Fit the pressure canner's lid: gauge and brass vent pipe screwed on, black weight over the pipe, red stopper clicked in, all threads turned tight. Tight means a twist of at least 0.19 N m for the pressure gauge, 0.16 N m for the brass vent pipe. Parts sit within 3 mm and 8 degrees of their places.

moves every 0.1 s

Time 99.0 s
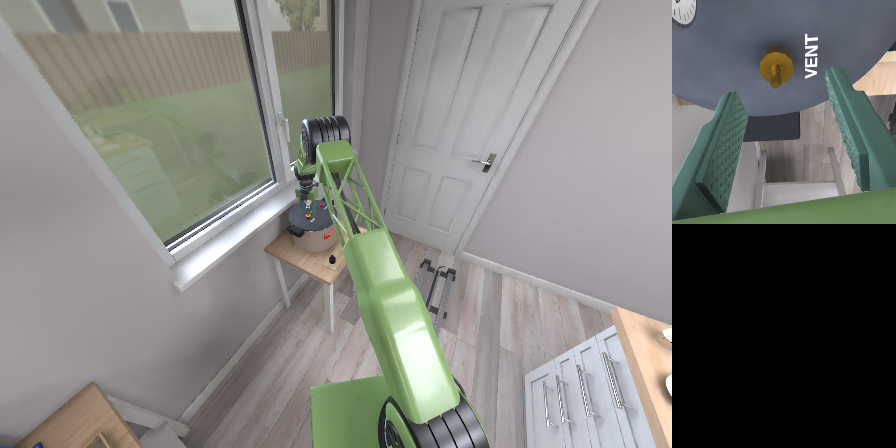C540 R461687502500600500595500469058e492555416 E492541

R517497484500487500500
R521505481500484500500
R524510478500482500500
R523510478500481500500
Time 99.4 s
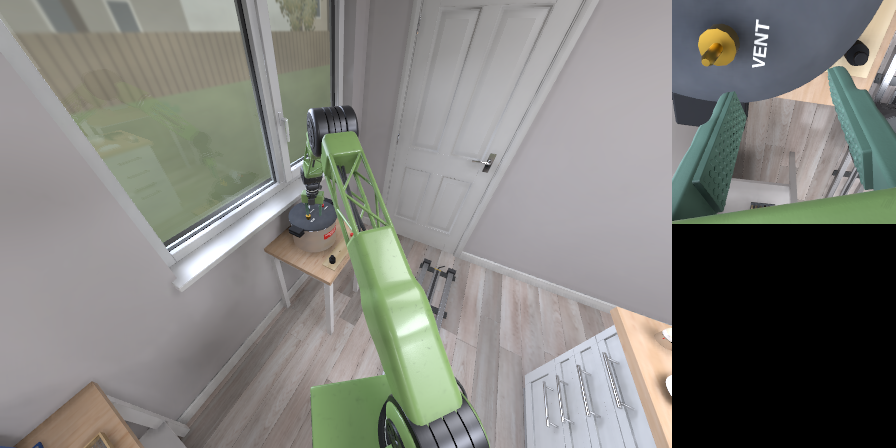C540 R470689494500600500600500493058e496548414 E492541

R523511478500481500500
R523511479499482500500
R524511479499482500500
R524511478500482500500
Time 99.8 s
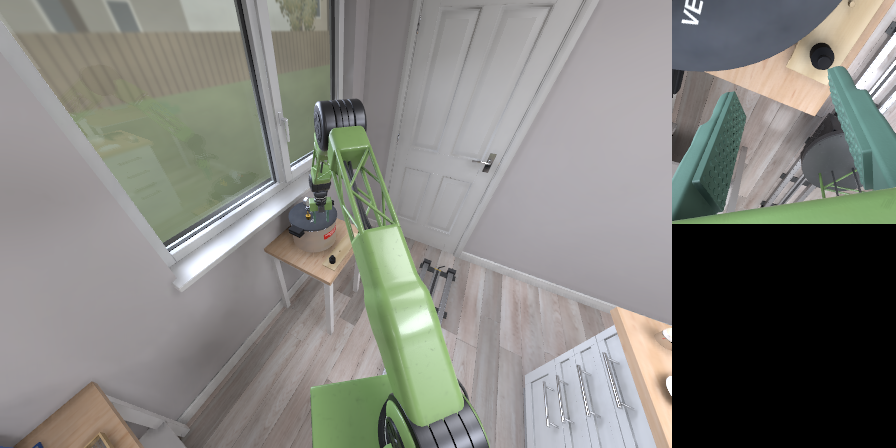C540 R480694485500600500598501521058e501544413 E492541

R523511478500481500500
R522512479500481499500
R522515480500482499500
R521517480500482500500
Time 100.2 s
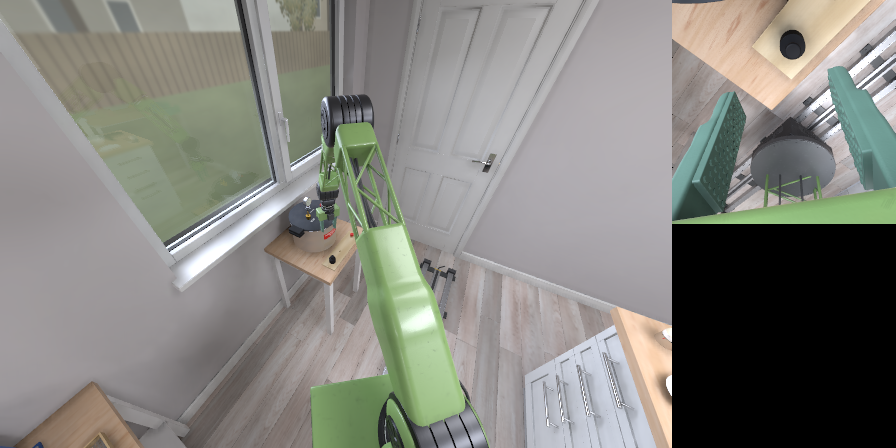C540 R490700476500600500588500547058e506541413 E492541

R519520482499482500500
R517524483499482500500
R514530485500482500500
R512536487500482500500
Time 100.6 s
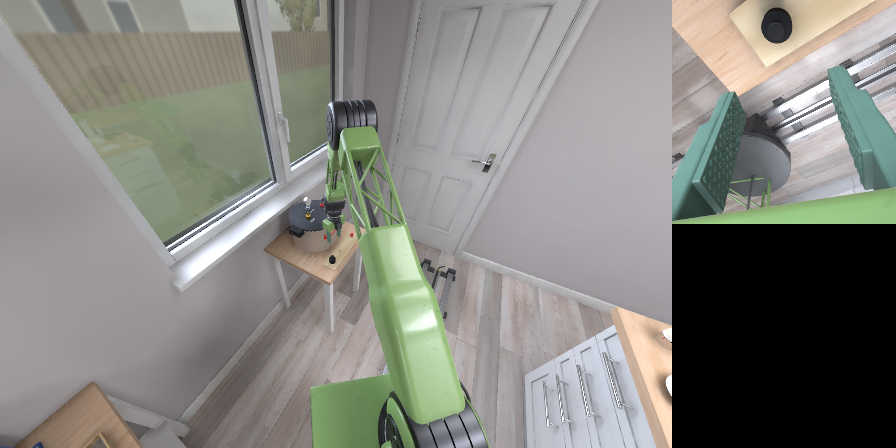C540 R497711469500600500572500569058e509545416 E492541

R507544491500482500500
R502550495500484500500
R497548500500487500500
R494542503500491500500
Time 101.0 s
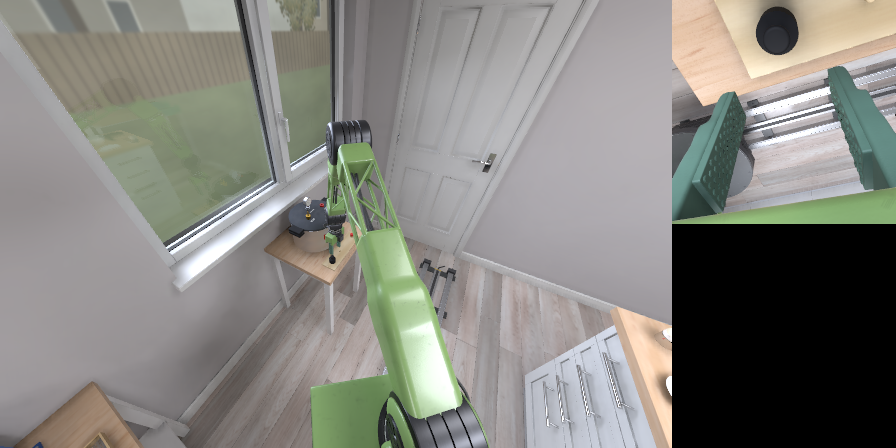C540 R497732467500600499555501583058e508560423 E492541

R494532503500494500500
R496522502500496500500
R498510501
hold
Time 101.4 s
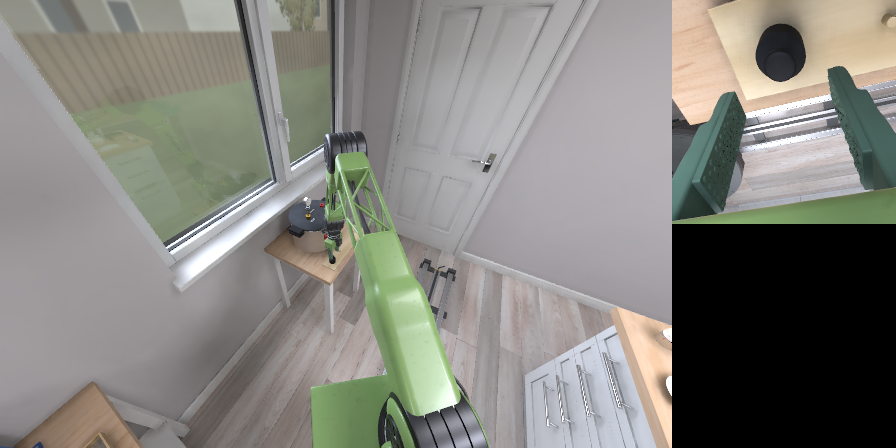C540 R496740468500600499551501586058e506569427 E492541

hold
hold
R498507501501500500500
R495514503
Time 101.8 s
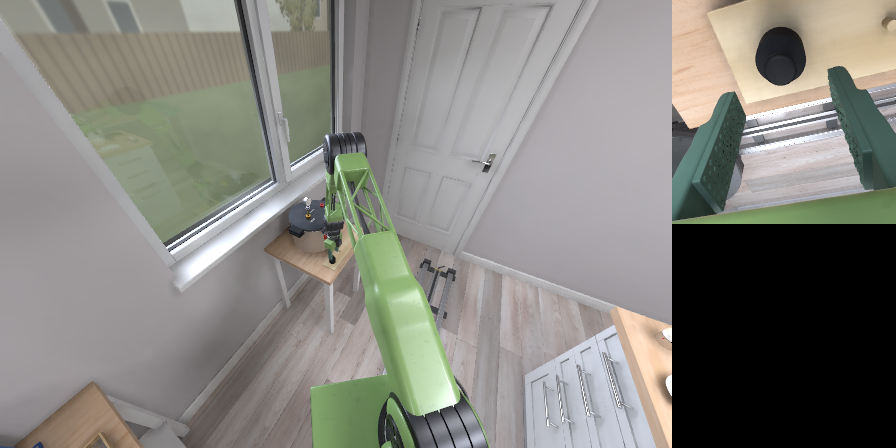C540 R495741469500600500551500586058e506570427 E492541

R494519503
R496521502
R499522501
R500522500
